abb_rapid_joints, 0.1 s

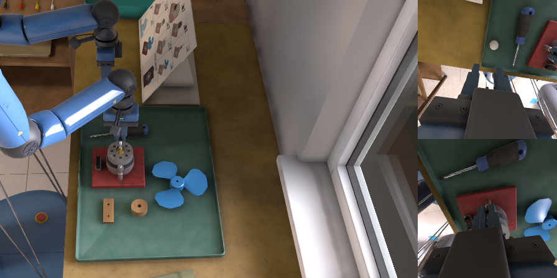R joints -42 7 83 1 -90 -48, 370 53 94, -1 0 -100, 100 0 -1, 8. L joints 3 -16 121 0 -105 -3, 329 228 177, 0 0 -100, 0 -100 0, 31. Torso joints 828. Base. Camera 353 -1001 1399, 16 62 -77, 99 -10 13
T_ROB_R: MoveAbsJ [-42.4,6.9,82.8,0.7,-90.0,-47.6], vmax, fine, tool0;
T_ROB_R: g_MoveTo 7.6;
T_ROB_L: MoveAbsJ [2.9,-16.3,121.2,0.1,-105.1,-3.1], vmax, fine, tool0;
T_ROB_L: g_MoveTo 30.9;
Set_torso [828.4];
Set_base [0.0,0.0,0.0];

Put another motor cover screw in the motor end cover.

T_ROB_R: MoveAbsJ [-42.4,6.9,82.7,0.7,-90.0,-47.6], vmax, fine, tool0;
T_ROB_R: g_MoveTo 22.6;
Set_base [-0.1,0.1,0.0];
